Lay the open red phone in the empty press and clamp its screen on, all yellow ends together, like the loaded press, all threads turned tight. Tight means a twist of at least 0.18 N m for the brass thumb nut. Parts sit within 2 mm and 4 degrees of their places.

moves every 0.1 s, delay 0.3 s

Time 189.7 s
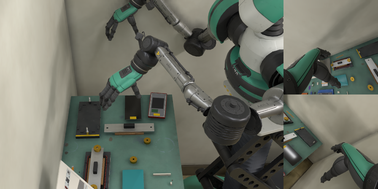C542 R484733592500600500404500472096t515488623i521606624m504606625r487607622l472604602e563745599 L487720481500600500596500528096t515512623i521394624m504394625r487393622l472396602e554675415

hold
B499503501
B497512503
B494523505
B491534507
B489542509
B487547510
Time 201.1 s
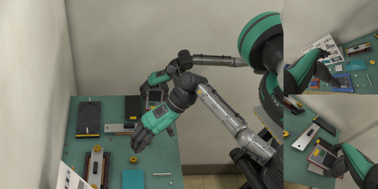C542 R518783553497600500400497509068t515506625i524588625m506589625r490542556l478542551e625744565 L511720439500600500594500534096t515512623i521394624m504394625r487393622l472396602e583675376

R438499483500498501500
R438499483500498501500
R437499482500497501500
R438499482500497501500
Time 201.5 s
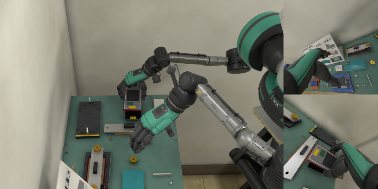C542 R492777545498600500400498504068t515506625i524588625m506589625r490542556l478542551e597745567 L511720439500600500594500534096t515512623i521394624m504394625r487393622l472396602e583675376

R442503484500497501500
R450508485
R467514489500498502500t502515499i499492500m500493500r500501499
R483517493
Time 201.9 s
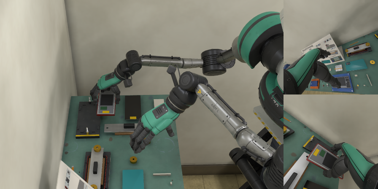C542 R466777538499600500400499500068t515506625i524588625m506589625r490542556l478542551e572742559 L511720439500600500594500534096t515512623i521394624m504394625r487393622l472396602e583675376

R494513497
hold
hold
hold
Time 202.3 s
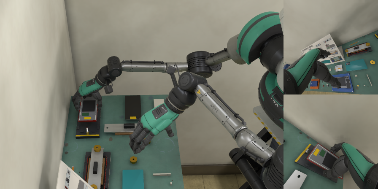C542 R451782534498600500400498497067t516506625i524589625m506589625r490543556l478542551e559738550 L511720439501600500594500534096t515512623i521394624m504394625r487393622l472396602e583675376

hold
R500509500500499500500
R501517500500498500500
R501521500
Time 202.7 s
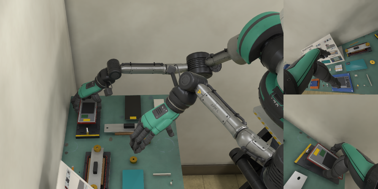C542 R450783533497600500400497497067t516506624i524589625m506589625r490543556l478542551e559738549 L511720439501600500594500534096t515512623i521394624m504394625r487393622l472396602e583675376

R500518500t500511500i500494500m500495500
R500511501t500504500i500498500m500498500
Rt500499500i500501500m500501500
Rt500499500i500501500m500501500
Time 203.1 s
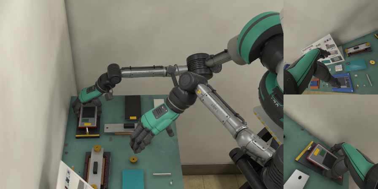C542 R450790533497600500400497495068t516506624i524589625m506589625r490543556l478542551e559739548 L511720439501600500594500534096t515512623i521394624m504394625r487393622l472396602e583675376

Rt500498500i500502500m500502500
Rt500498500i500503500m500503500
Rt500497500
Rr500498504l500499502
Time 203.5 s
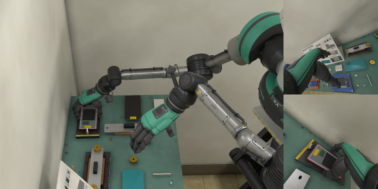C542 R450792534497600500400497495071t516504624i524590625m506590626r490543556l478542551e559739547 L511720439500600500594500534096t515512623i521394624m504394625r487393622l472396602e583675376

Rt499498500r500499504l501498505
Rr500498507l500499504
hold
Rr500500503l501499503
Rr500500502
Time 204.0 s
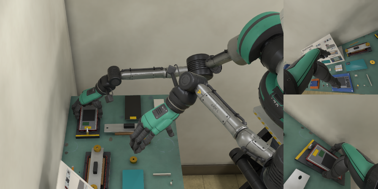C542 R450792534497600500400497495076t516501624i524593625m506593626r490541559l478540553e559739547 L511720439500600500594500534096t515512623i521394624m504394625r487393622l472396602e583675376

R500498499t500498500i500503500m500503500r500500502l501499503
R501489500r500500502
R505478501i500502500r500500502
R515467506t500499500l500500501
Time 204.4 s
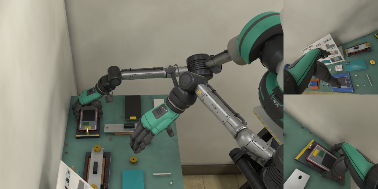C542 R450792534497600500400497495077t515501624i524593625m506593626r490541564l479539558e559739547 L511720439500600500594500534096t515512623i521394624m504394625r487393622l472396602e583675376

R527463510
R542474516
R555489521500500500500
R562498524
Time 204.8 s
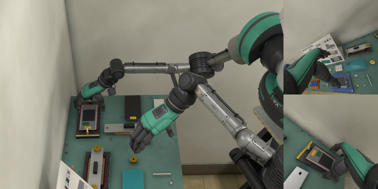C542 R454781535497600500400497495082t515498624i524595625m506595626r490541566l479539559e562740551 L511720439501600500594499534096t515512623i521394624m504394625r487393622l472396602e583675376

R562501524
R556507522499500500500
R548513518
R533518513500501499500
